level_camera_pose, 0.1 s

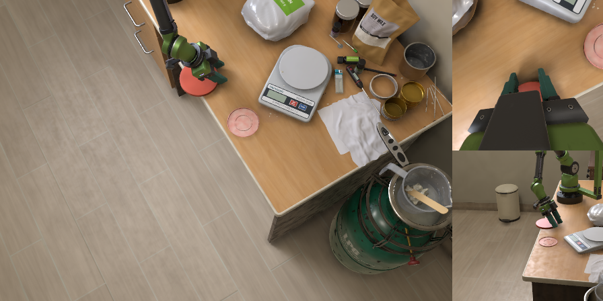R -58 1291 722, 52 85 9, 18 0 -98, 44. Camera 1312, -3 94 34, 100 3 0
R485823431552585509518500402044

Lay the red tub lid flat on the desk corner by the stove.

R483820430554583512514505401044
